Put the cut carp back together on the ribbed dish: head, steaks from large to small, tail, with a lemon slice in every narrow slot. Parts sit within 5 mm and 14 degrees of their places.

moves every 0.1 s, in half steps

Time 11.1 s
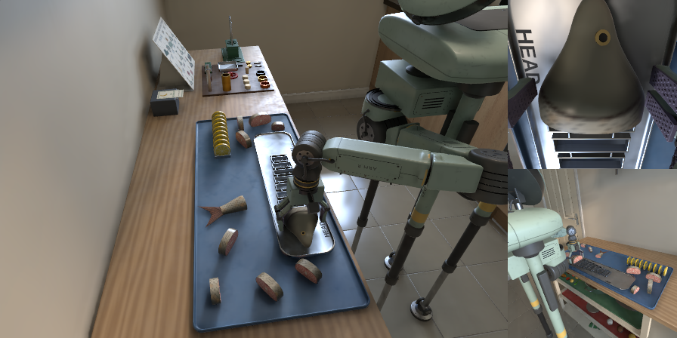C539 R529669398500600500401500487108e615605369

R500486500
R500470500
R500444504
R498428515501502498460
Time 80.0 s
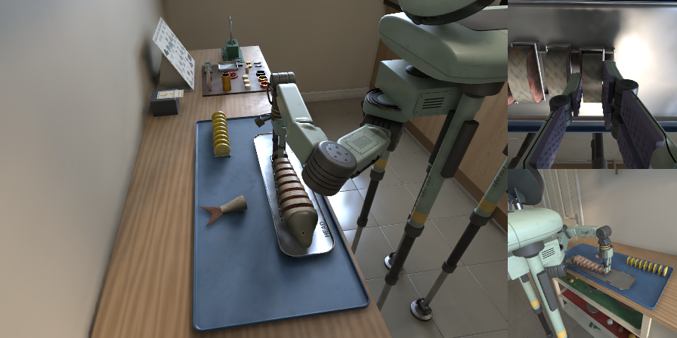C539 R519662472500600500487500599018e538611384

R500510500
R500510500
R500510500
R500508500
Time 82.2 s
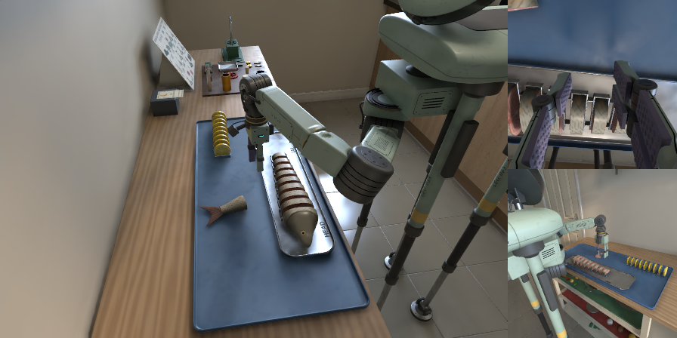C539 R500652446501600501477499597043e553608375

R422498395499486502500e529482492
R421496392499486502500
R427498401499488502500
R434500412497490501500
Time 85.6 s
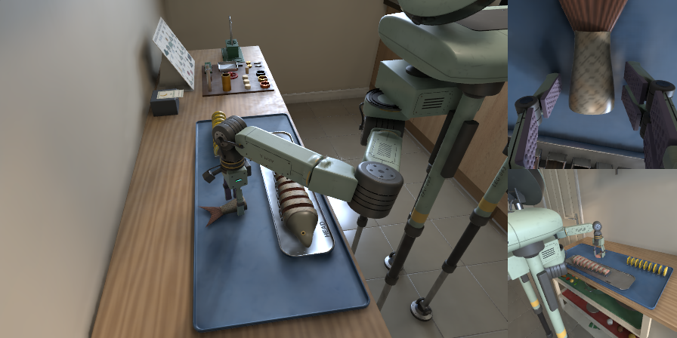C539 R483669418500600500463500593060e559615371

hold
hold
R500500500
hold
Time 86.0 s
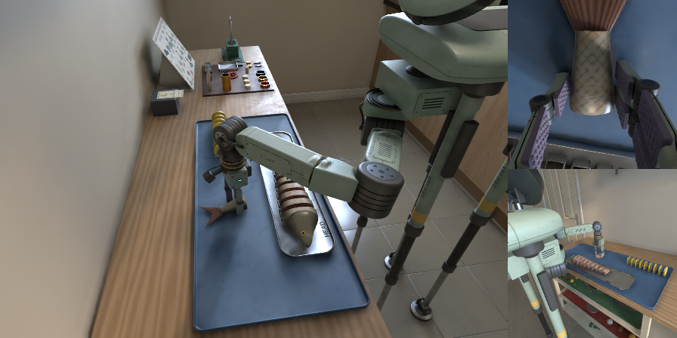C539 R483669418500600500463500593045e560615371

hold
hold
R500490500500500500495
R500474500
R501448503
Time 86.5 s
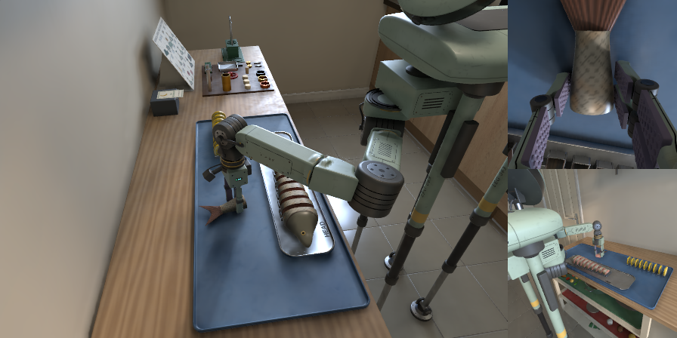C539 R483667418500600500463500593045e560614371

R504430509500502500500
R513434525500518500500e495474509
R522452544500536500500e491488506
R535476569500556500500
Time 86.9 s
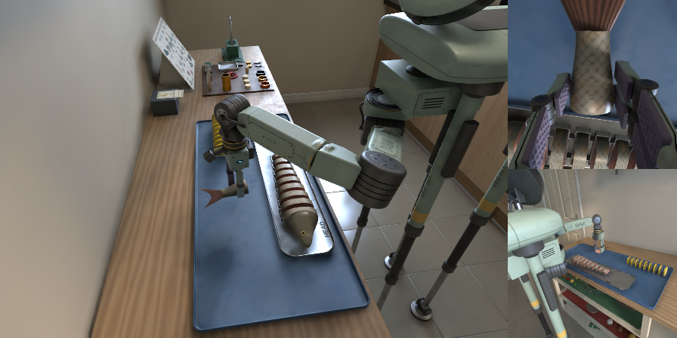C539 R485655423500600500475500597045e559609372

R544492588500570500500
R552500598500578500500
R554500602501580498500e471482520
R553500601501578498500e468474525
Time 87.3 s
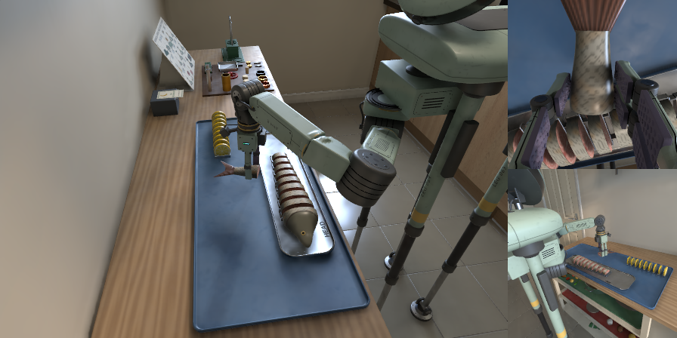C539 R495654441499600500526500597045e554608375

R553500604501578498500
R553500601501578498500
R551500600501578498500
R551500600503578499500
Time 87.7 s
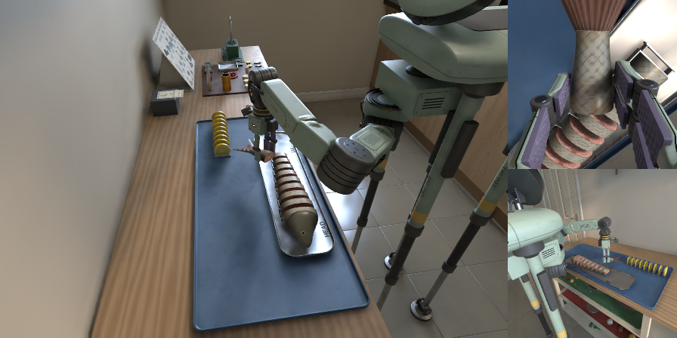C539 R506654462500600499573500568045e544606382

R551500600502578501500
R547502591500572500500
R540508579500564500500
R527528555501542498500
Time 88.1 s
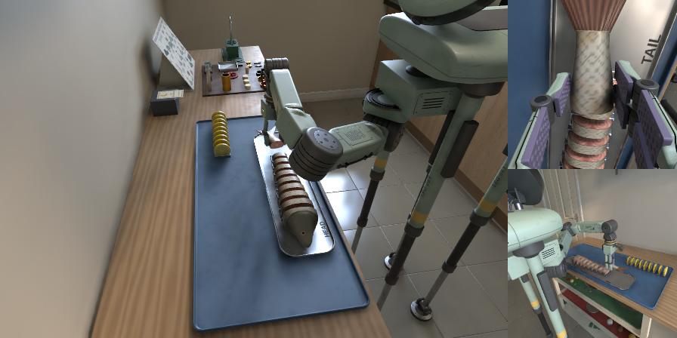C539 R515654479500600499596501528045e530607393

R516546531503522499500
R508548514503508499500
R502534504
R500518500500500500500
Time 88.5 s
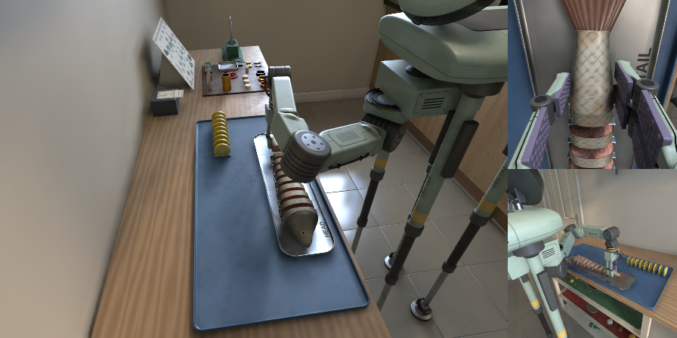C539 R518662485500600500599500513045e526611395

hold
R500500500
hold
R500500500
R500502500
R500506500
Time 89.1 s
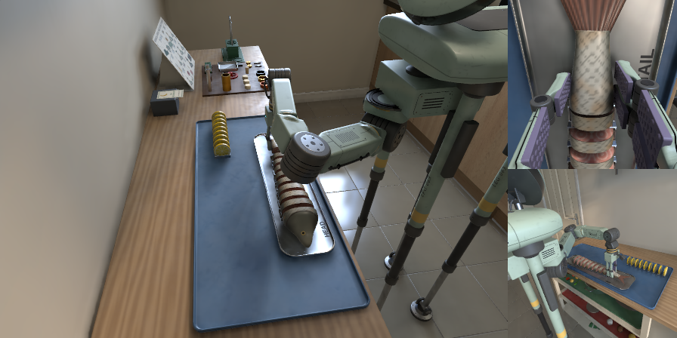C539 R518664485500600500599500513045e526611395

R500508500
R500510500
R500510500
R500510500
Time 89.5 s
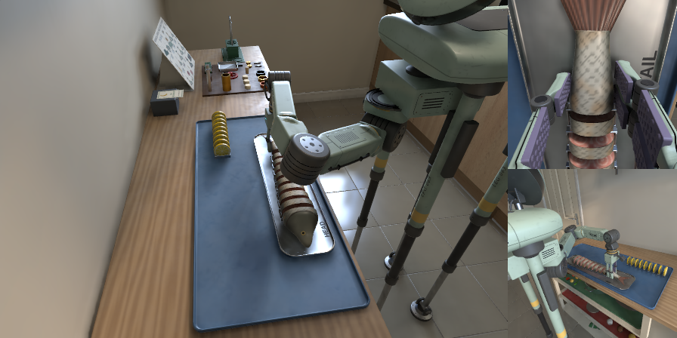C539 R518666485500600500599500513045e526612395

R500510500
R500510500
R500506500
hold
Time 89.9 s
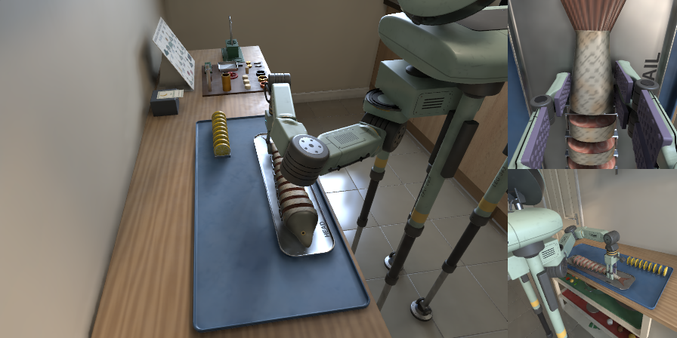C539 R518668485500600500599500513045e526613395

R500500500
hold
hold
R500498500
hold
hold
hold
R498500499
R498502499
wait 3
R500498500
hold
hold
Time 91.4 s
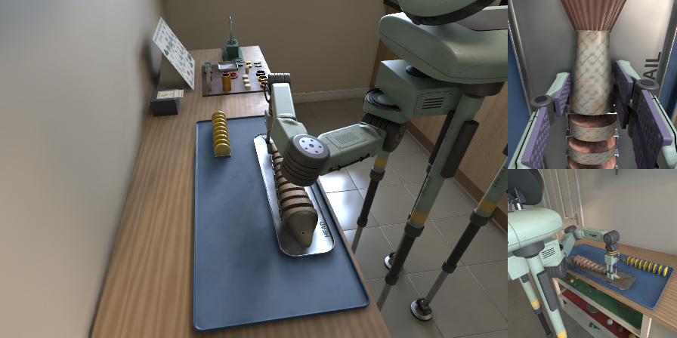C539 R518668485500600500599500513045e526613395

hold
R502500501
R502502501
hold
hold
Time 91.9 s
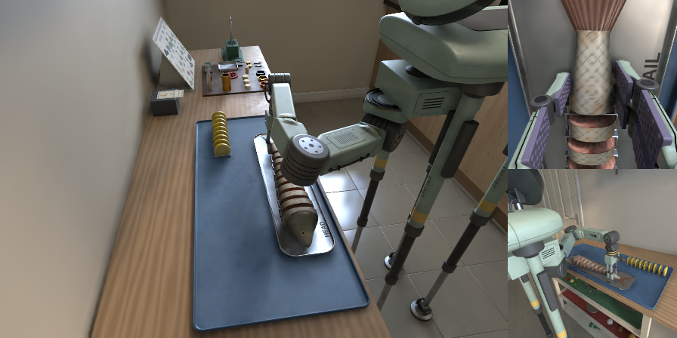C539 R518668485500600500599500513045e526613395

R500500500500500500513
hold
hold
hold
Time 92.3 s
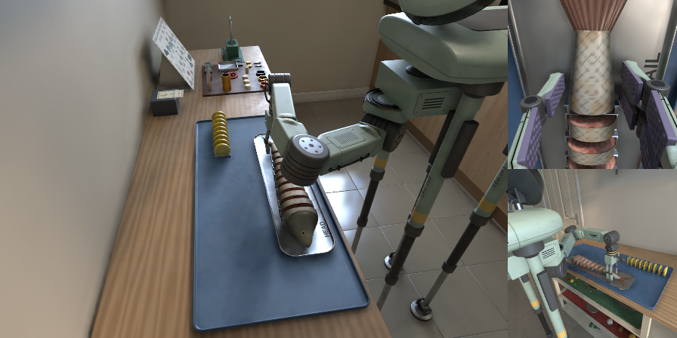C539 R518668485500600500599500513058e526613395

hold
hold
R500488500
R500472500
R496448500
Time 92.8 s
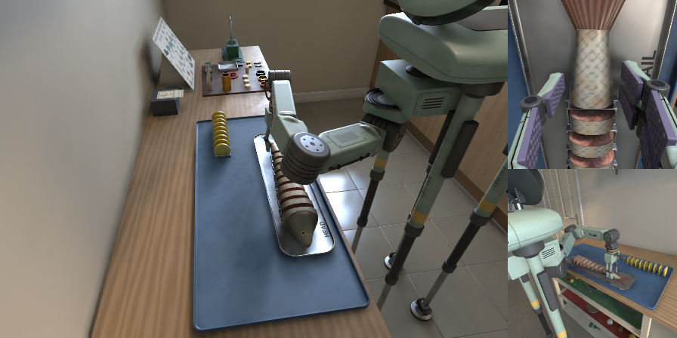C539 R518664485500600500599500513058e526612395

R489432498500496500460e504472505
R473434498500480500500e504472505
R454450498500460500500
R434472497500440500500
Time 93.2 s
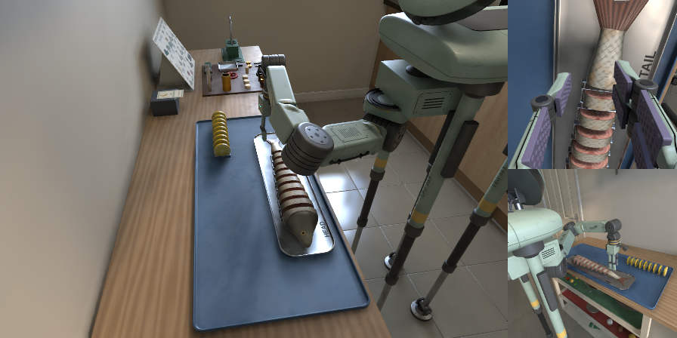C539 R511652484500600500595500532039e527606396

R417486493500426500500
R413494493500422500500
R410496494500422500500
R408496493500422500500
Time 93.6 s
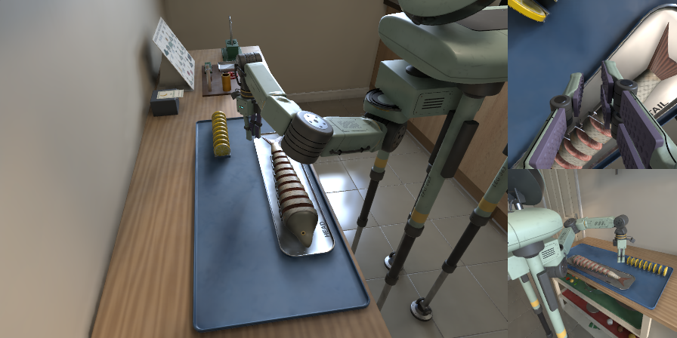C539 R493651483501600500565499576018e527600400

R408498493499422502500
R405498493499420502500
R410498494501424503500
R419496494501430503500
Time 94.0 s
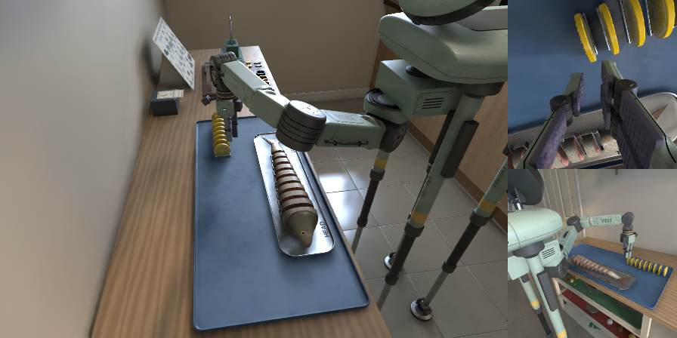C539 R474650482501600500515500599018e524596406

R432498496499440502500
R448498496499456502500
R469500497499474502500
R487500499501488503500
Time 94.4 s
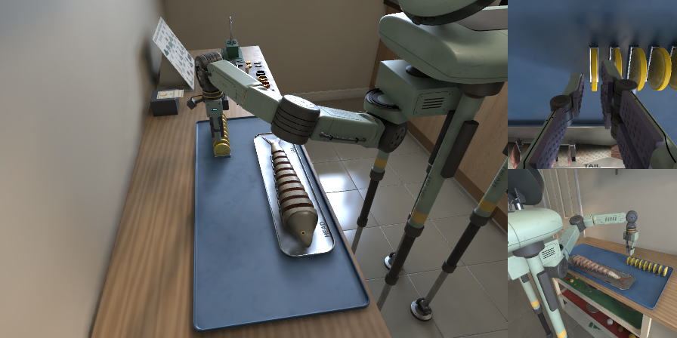C539 R465649481501600500487500599018e522595411

hold
hold
R500500500
R500502500
R508512503
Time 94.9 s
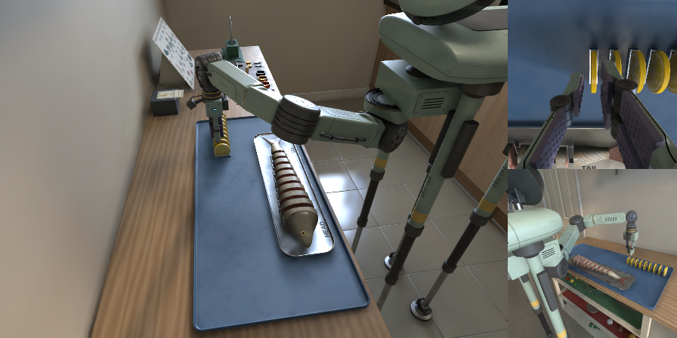C539 R465650481500600500487500599018e522595411

R514524504
R514532504
R510534504500500500490
R505524503
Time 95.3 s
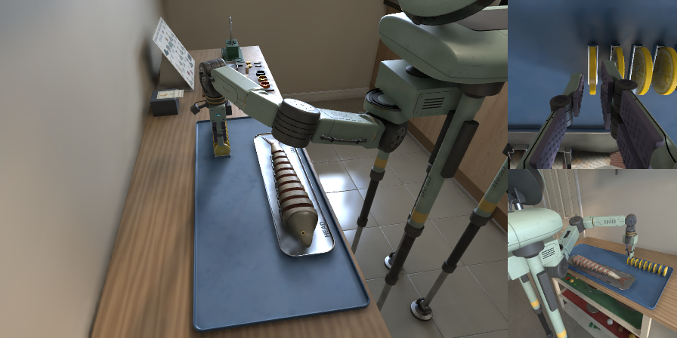C539 R467655482500600500487500599018e522597409

R502512501
hold
hold
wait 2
R500488500
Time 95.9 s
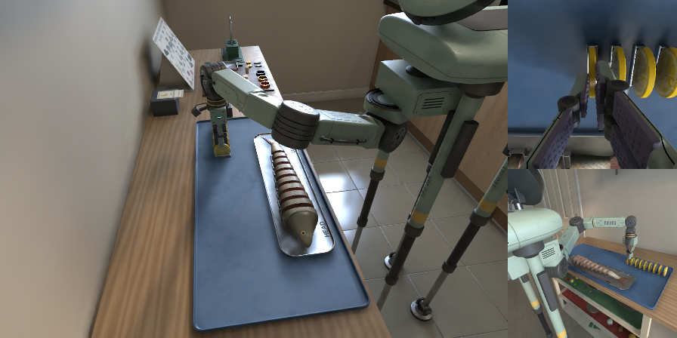C539 R468657482500600500487500599007e522598409

R500470500e499498502
R500440500e496506502
R503422495e499498502
R516428477
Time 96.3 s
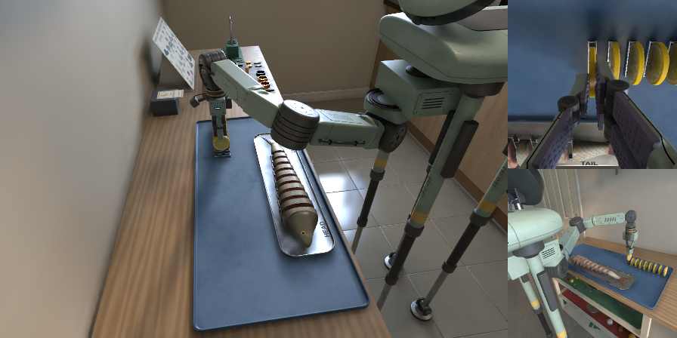C539 R468646482500600500487500599007e521597409

R535446456
R556472429
R569490411
R577498402
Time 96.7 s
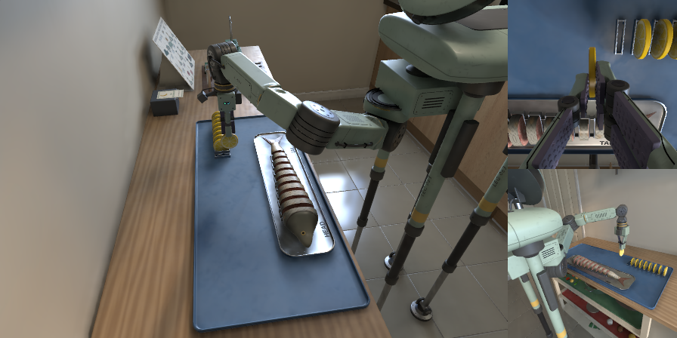C539 R478639469499600500487500599007e532594397

R581500400
R581502400499500497500
R579502399
R581500395e612514433
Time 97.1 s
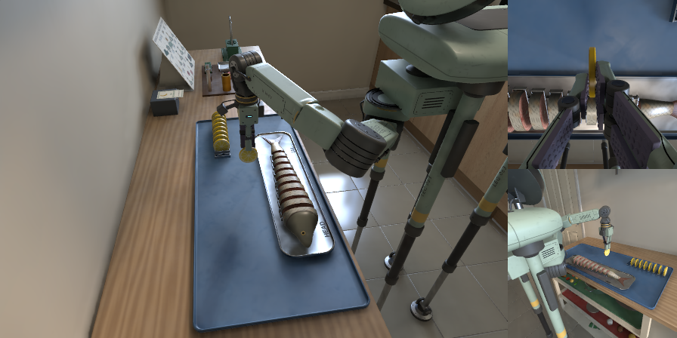C539 R494639448499600500487500599007e552596380

R582500398e617518441
R582500398
R580502397e626520460
R581502395e639510473
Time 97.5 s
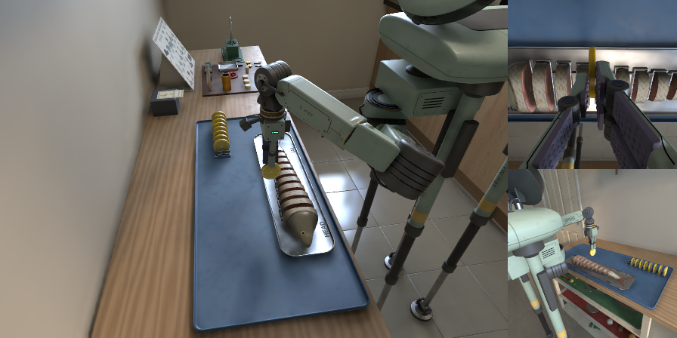C539 R511639427499600500487500599007e577601369

R581502400e641498489
R572506410e630498498
R561514425e612494508
R538538450e571506506
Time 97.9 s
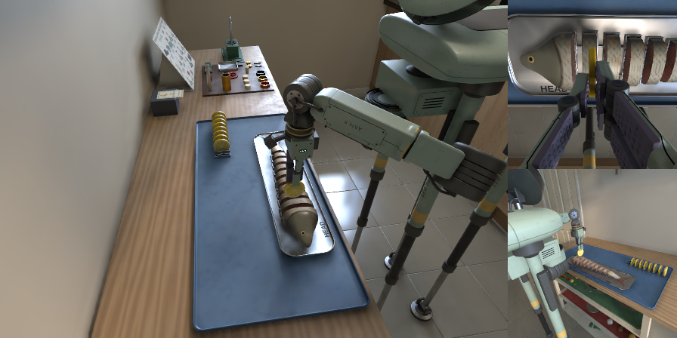C539 R526640409499600501487499599007e604601368

R519558474
R505558491
R502542497
R502520501
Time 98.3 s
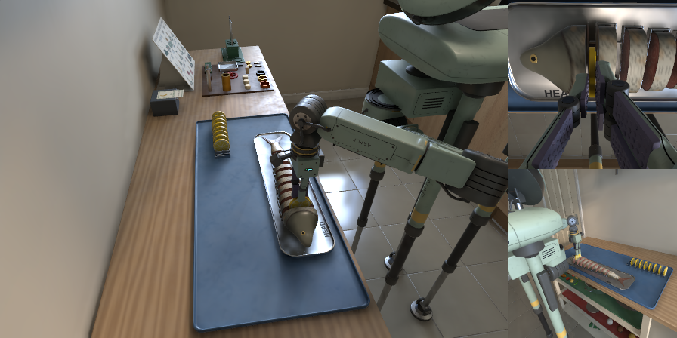C539 R528651405500600500487500599007e609605367

hold
hold
hold
R498500499
R498504499
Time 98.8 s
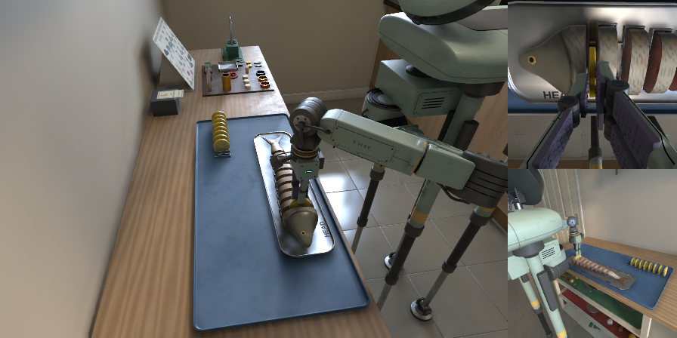C539 R528652405500600500487500599007e609606367

R500508500
R500510500
R500510500
R500510500
